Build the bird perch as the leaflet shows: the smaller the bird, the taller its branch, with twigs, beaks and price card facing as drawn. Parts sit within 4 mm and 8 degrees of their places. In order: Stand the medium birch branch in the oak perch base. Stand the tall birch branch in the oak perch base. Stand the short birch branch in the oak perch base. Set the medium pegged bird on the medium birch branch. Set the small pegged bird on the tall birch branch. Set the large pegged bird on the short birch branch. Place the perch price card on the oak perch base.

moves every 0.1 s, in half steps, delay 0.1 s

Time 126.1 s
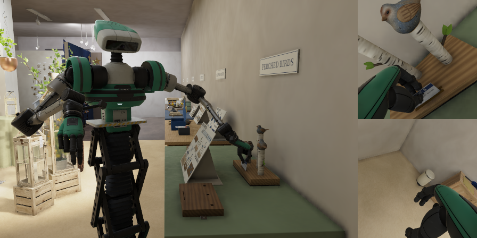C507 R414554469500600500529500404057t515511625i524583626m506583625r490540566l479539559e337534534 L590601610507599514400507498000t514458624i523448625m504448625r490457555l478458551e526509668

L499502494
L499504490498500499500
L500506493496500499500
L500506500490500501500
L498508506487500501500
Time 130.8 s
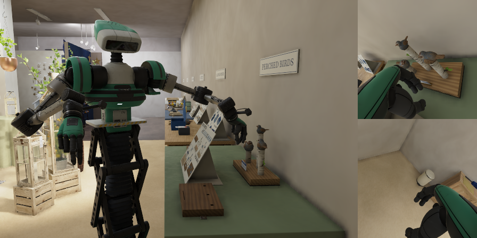C507 R414554469500600500529500404057t515511625i524583626m506583625r490540566l479539559e337534534 L574564575503600507433507427019t515470624i523436625m506436625r490459566l479461560e533510636

hold
L500500500
hold
hold
hold
hold
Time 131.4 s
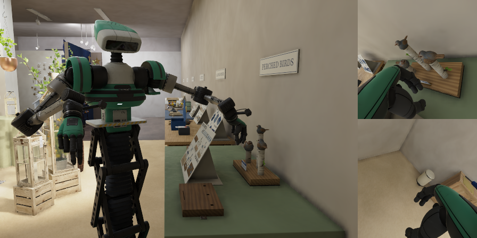C507 R414554469500600500529500404057t515511625i524583626m506583625r490540566l479539559e337534534 L574564575503600506432507427019t515470624i523436625m506436625r490459566l479461560e533510636

hold
hold
hold
hold
hold
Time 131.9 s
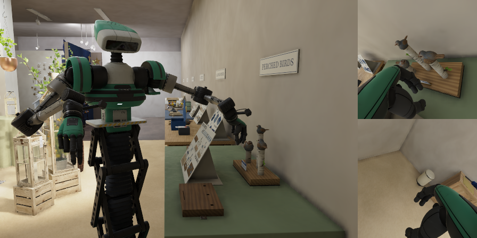C507 R414554469500600500529500404057t515511625i524583626m506583625r490540566l479539559e337534534 L574564575503600506432507427019t515470624i523436625m506436625r490459566l479461560e533510636

done
